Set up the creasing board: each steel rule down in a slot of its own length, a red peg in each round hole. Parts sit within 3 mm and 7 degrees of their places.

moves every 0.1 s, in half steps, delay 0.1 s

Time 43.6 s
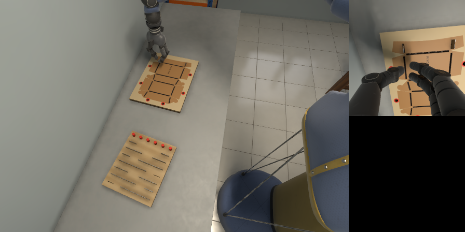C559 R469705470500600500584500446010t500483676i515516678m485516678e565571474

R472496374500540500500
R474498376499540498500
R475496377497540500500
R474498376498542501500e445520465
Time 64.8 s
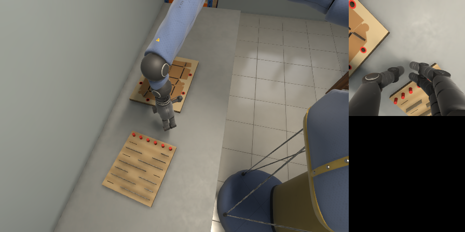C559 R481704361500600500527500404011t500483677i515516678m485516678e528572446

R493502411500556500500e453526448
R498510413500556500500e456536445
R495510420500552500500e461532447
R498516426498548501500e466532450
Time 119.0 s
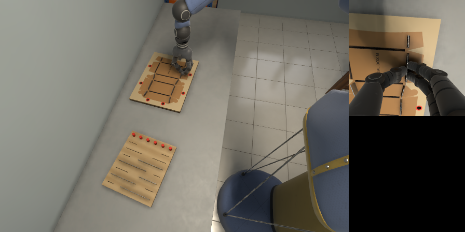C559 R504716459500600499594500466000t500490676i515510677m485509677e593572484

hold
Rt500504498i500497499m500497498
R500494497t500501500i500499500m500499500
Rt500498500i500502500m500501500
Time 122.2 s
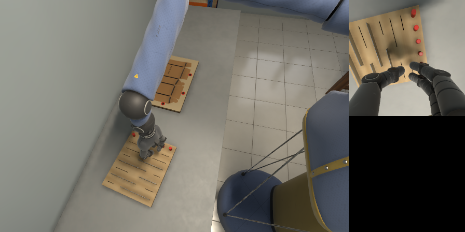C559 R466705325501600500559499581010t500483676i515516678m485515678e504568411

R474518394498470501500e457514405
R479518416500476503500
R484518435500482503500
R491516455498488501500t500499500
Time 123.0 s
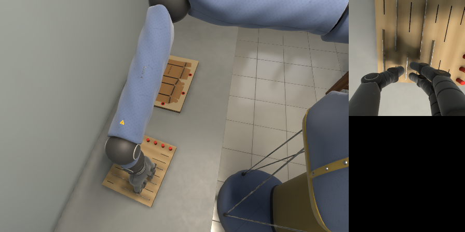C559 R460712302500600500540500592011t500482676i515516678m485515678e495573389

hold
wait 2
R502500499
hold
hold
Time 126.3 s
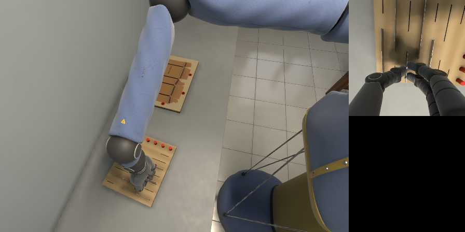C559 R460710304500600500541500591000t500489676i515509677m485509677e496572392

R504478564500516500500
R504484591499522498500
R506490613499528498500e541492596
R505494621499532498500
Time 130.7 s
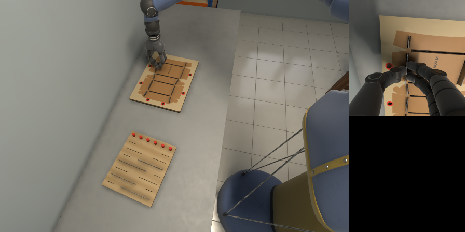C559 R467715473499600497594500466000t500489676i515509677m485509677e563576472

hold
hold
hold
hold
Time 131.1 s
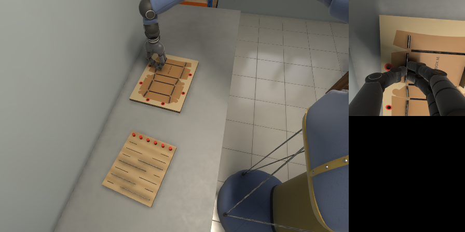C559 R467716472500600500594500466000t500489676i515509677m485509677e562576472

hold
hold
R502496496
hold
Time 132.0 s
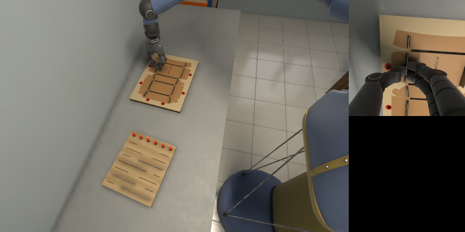C559 R467716472500600500594500466000t500489677i515509678m485509678e562576472

R503492497t500497500i500503500m500503500
R503488497t500496499i500504499m500504499
R502482499
R500474497t500497500i500503500m500503500
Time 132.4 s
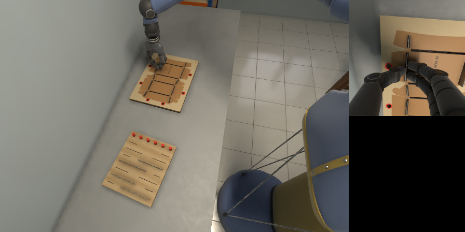C559 R467715472500600500594500466005t500485676i515513677m485512677e563575472

R500468494m500503501
R501464486500504500500i500502501
R502464472500508500500
R503470453499514498500e490488495
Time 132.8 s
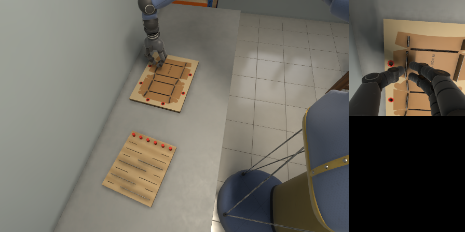C559 R467708471500600500593501464010t500483676i515515678m485515678e564572473

R503476432499520498500e485494494
R501484405500526500500
R501490384500534500500
R502494375499536498500
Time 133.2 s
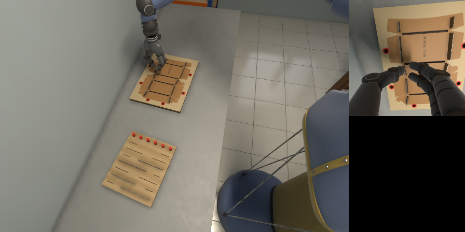C559 R467704453500600500586500448010t500483676i515515678m485516678e562571472

R502496375499536498500e464512478
R505498376500538500500
R502498375500538500500
R503498377499538498500
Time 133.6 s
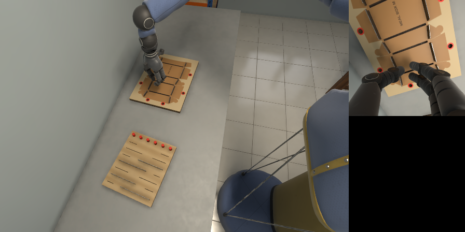C559 R467704426500600501567501426010t500483676i515515678m485516678e554574467

R503496377497536500500e452516467
R502496375498536501500
R502496375500538500500
R502498375499538498500
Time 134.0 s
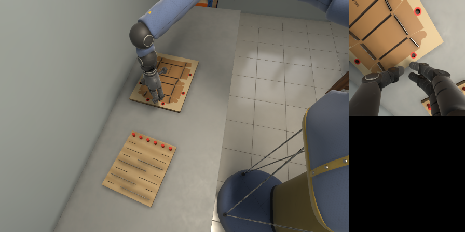C559 R467704398499600501543501410010t500483676i515515678m485516678e543578459

R503498377499538498500e441520448
R503498377499538498500e440508444
R502496375498536501500e432488435
R502496378500536500500e435498432
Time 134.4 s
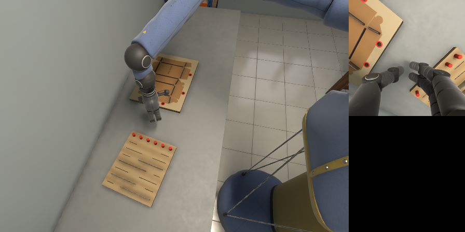C559 R467704371500600500515500401010t500483676i515515678m485516678e528579445

R503498377500538500500e433498423
R503502377498538501500e433490418
R502506378497536500500e441504421
R503510385499534498500
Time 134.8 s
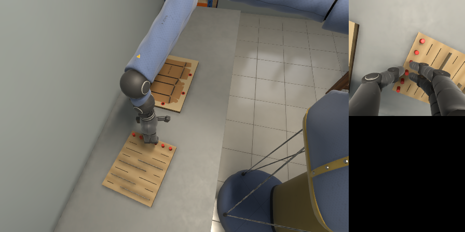C559 R467705344500600501487501401010t500483676i515515678m485516678e513578427

R502514397500532500500
R503518417498526501500
R504520436498518501500
R502516456500512500500
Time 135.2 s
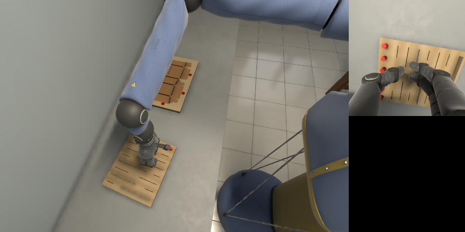C559 R467709323500600500465500406010t500483676i515516678m485516678e506585413

R502512472500508500500
R501504486e497506490
R500500494e500498500
hold
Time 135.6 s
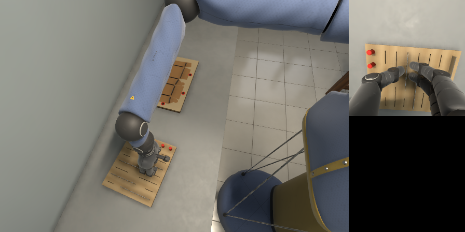C559 R467711318500600500460500408010t500483676i515515678m485516678e504587410

hold
R500510497
R500526497
R500526497
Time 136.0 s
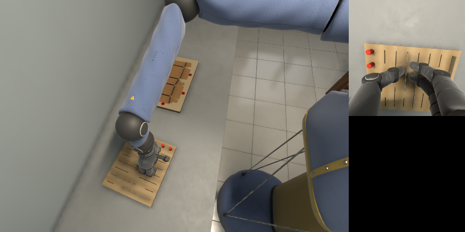C559 R467714318500600500461500408010t500483676i515515678m485516678e504589409

R502516499
R502508499
R502504499
hold
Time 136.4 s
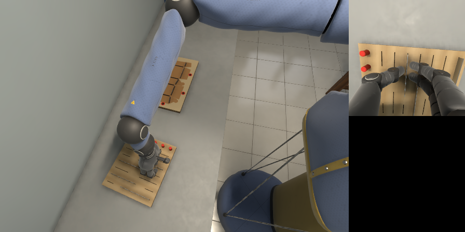C559 R467717318500600500461500408010t500483676i515515678m485516678e504591409

R502500499
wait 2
Rt500504500i500495500m500496500
hold
Rt500505500i500495500m500495500
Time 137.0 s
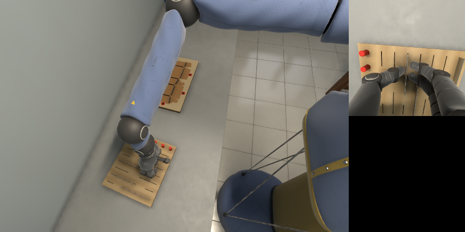C559 R467717318500600500461500408007t500484677i515514678m485514678e504591409

Rt500505500i500494500m500495500
Rt500505500m500495500
Rt500501499i500498499m500500499
Rt500504498i500497498m500497498
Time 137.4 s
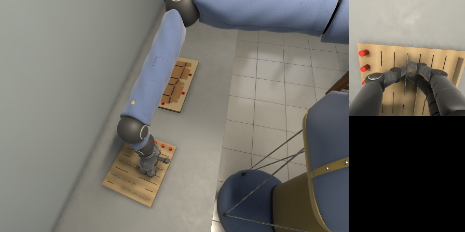C559 R467717318500600500461500408000t500488677i515511679m485510678e504591409

Rt500507496i500494497m500494497
Rt500509496m500493497
Ri500494497
hold
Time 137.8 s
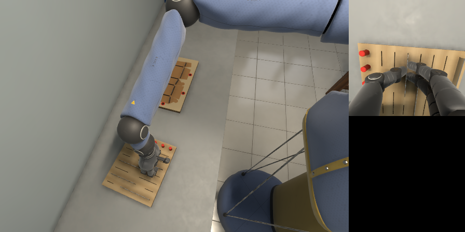C559 R467718318500600500461500408000t500489676i515510678m485509677e504591409

Ri500494498
R500496497
R500488497
R503480497
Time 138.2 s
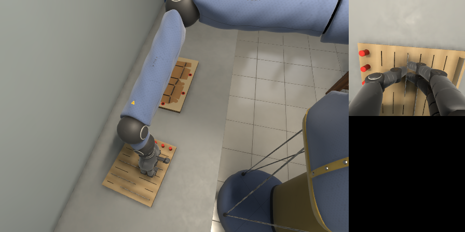C559 R467717318500600500461500408000t500489676i515510678m485509677e504591409

R503472497
R501466504
R503464516e503464516
R506470535e506442526
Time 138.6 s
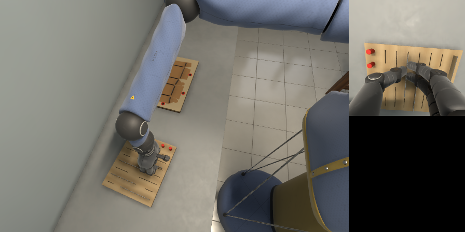C559 R467710320500600500461500408000t500489676i515510678m485509677e505585411

R504474554e516448541
R507482580501498502500e534470565
R511488606e548480582
R512492620500498500500e561484595
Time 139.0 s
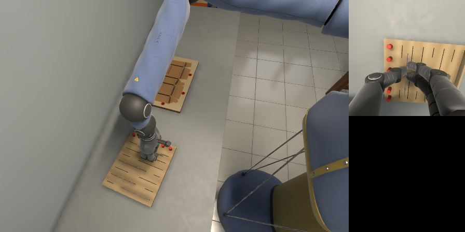C559 R468706337499600500461500408000t500489676i515510678m485509677e512576425

R512496623500498500500e565490589
R511498622501498502500e567490585
R509496623501498502500e570490580
R511496622e575506580
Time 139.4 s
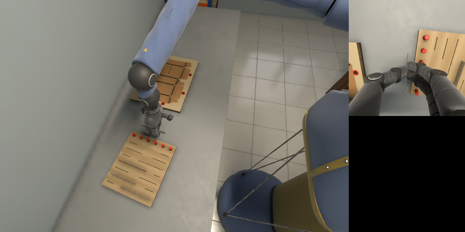C559 R471707366498600500463500407000t500489676i515510678m485509677e527573445

R508494621501498502500
R512502623503496500500
R509496623
R513504617501498502500e572496554
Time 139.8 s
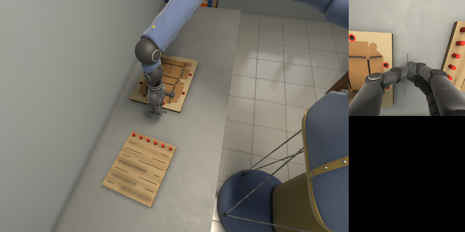C559 R473706394498600501465500406000t500489676i515510678m485509677e544573460

R511506609e564496545
R508506593501498502500e554496536
R507510573
R504506551
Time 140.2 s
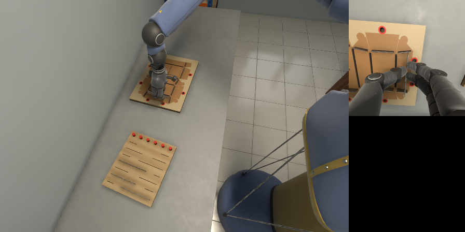C559 R475709415497600500466499406000t500489676i515510678m485509677e556573468

R503502531
R503500516
R502498506501500502500
hold
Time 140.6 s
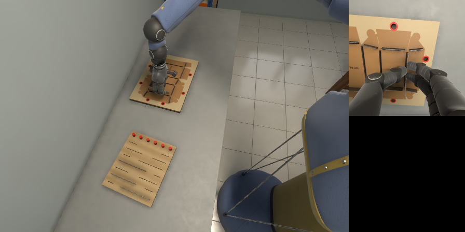C559 R475710421497600501466500406000t500489676i515510678m485509677e559573470

hold
hold
R499506498
R497514497501498502500
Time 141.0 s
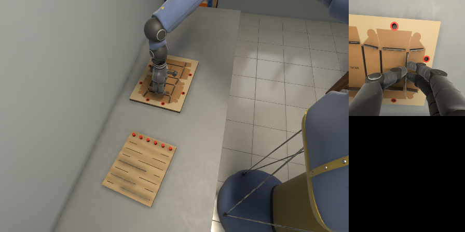C559 R475711421496600501466500406000t500489676i515510678m485509677e559573470

R497516497
R500512497
R503506497
R503502497
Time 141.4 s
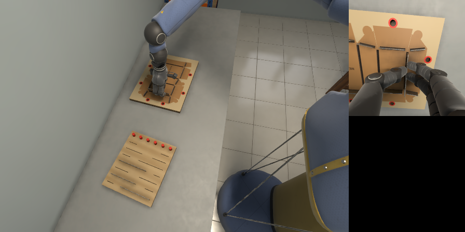C559 R475714421496600501467500406000t500489676i515510678m485509677e558575469

R503498497
R505498496
R503498497500500497500
R502502499499500496500
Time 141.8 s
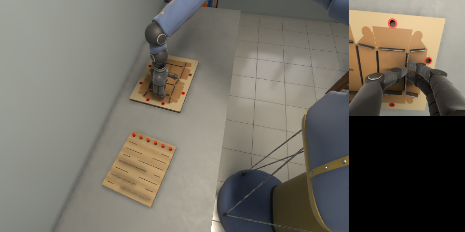C559 R475715420497600501467500406000t500489676i515510678m485509677e557576469

R499504498499500496500
R499506498499500496500
hold
hold
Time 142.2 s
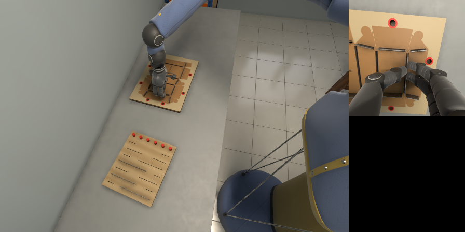C559 R475716421500600500467500406000t500489676i515510678m485509677e556576468

R500496497500500500500
hold
Rt500506498i500496498m500495498
R502496499t500502499i500499499m500498499
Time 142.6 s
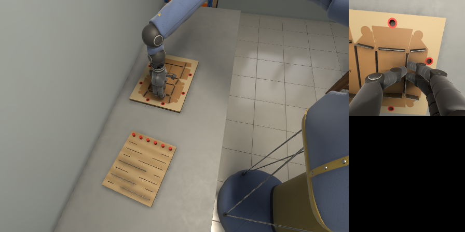C559 R475716421500600500467500406000t500489676i515510678m485509677e556576468

R502494499t500499500i500501500m500501500
Rt500498500i500502500m500502500
R503492497t500497500i500503500m500503500
R503488497t500497500i500504500m500504500
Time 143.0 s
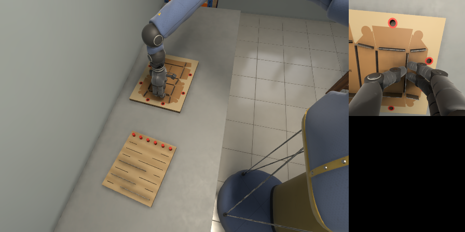C559 R475716421500600500467500406002t500487676i515512678m485511677e556576468

R500482497t500497500i500504500
R500476497t500497500m500503500
R502470496
R497466487
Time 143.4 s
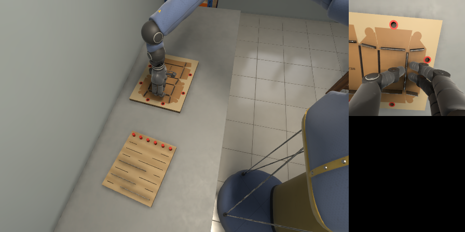C559 R475711420500600500467500405009t500483676i515515678m485515677e557574469

R491464474
R484470453e468486480
R476478431500502500500e450490469
R463484403e433502455
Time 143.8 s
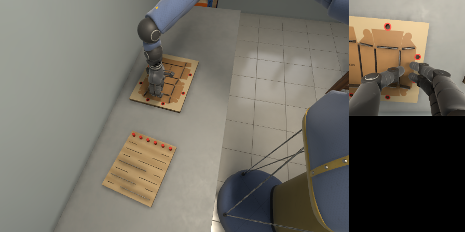C559 R471705411499600500467500406010t500483676i515516678m485515677e550571465

R455490384500502500500e414510439
R451492377e412514430
R453494375500502500500e417514426
R454496377500504500500e416514419
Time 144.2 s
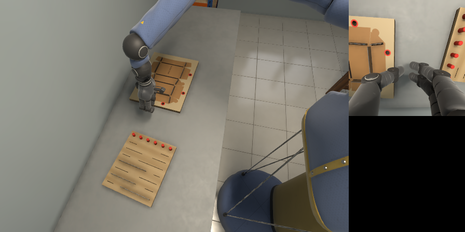C559 R460704384500600500465500406010t500483676i515516678m485515677e532573450

R454496377e422514417
R453498375e427518413
R453498375500502500500e430518407
R451496377e434514404
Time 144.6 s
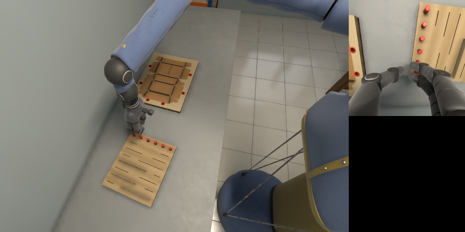C559 R448704357501600500463500407010t500483676i515516678m485515677e514575429

R451498377500502503500e435514398
R453500375500502503500e440518394
R454504377498502501500e447522390
R455510384498502501500e453526391
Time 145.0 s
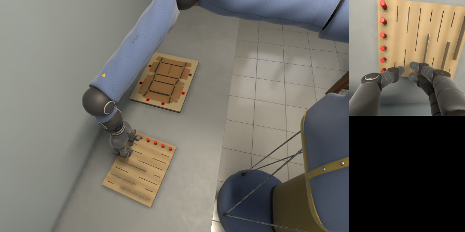C559 R437705330501600500462500408010t500483676i515516678m485515677e501578405

R459518396501502502500e463528397
R470524415501502502500e472528411
R476516437
R485516458
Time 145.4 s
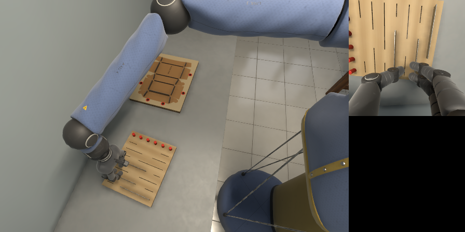C559 R429709310501600500461501408010t500483676i515516678m485515677e494582385

R491514474
R497504487
hold
R502498499
